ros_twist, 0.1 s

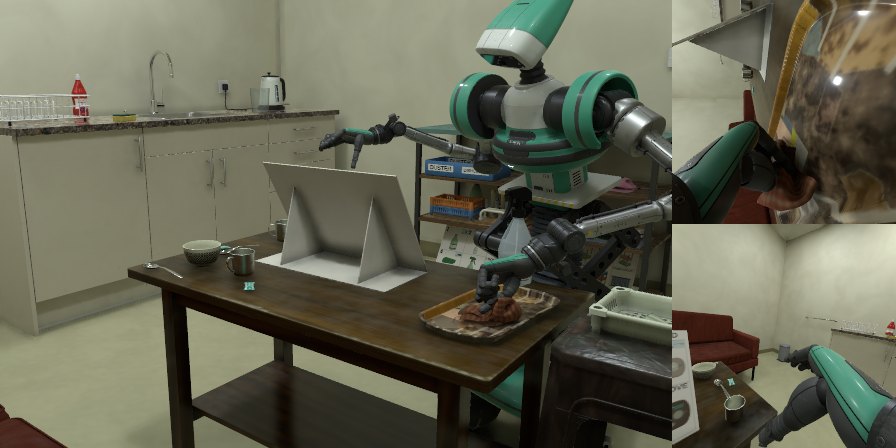R 397 -516 864, 71 13 -69, 61 -61 51, 96, tips 15 -12 123, 21 106 124, 4 106 125, -12 107 122, -28 104 102. L 562 325 636, 63 24 -74, -34 94 1, 0, tips 0 -53 116, 20 -34 117, 6 -46 63, -10 -43 56, -22 -41 51. Base. Camera 1430 1181 1092, -50 -84 -22, -86 52 0

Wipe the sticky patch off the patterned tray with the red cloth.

right_twist: {linear: {x: 0.000, y: 0.000, z: 0.000}, angular: {x: 0.00, y: 0.00, z: 0.00}}
right_gripper: {position: 0.096}
right_thumb: {thumb_x: 0.000, thumb_y: 0.000, thumb_z: 0.000}
right_index: {index_x: 0.000, index_y: 0.000, index_z: 0.000}
right_middle: {middle_x: 0.000, middle_y: 0.000, middle_z: 0.000}
right_ring: {ring_x: 0.000, ring_y: 0.000, ring_z: 0.000}
right_little: {little_x: 0.000, little_y: 0.000, little_z: 0.000}
left_twist: {linear: {x: -0.071, y: -0.057, z: 0.000}, angular: {x: 0.00, y: 0.00, z: 0.00}}
left_gripper: {position: 0.000}
left_thumb: {thumb_x: 0.000, thumb_y: 0.000, thumb_z: 0.000}
left_index: {index_x: 0.000, index_y: 0.000, index_z: 0.000}
left_middle: {middle_x: 0.000, middle_y: 0.000, middle_z: 0.000}
left_ring: {ring_x: 0.000, ring_y: 0.000, ring_z: 0.000}
left_little: {little_x: 0.000, little_y: 0.000, little_z: 0.000}
cmd_vel: {linear: {x: 0.000, y: 0.000}, angular: {z: 0.00}}
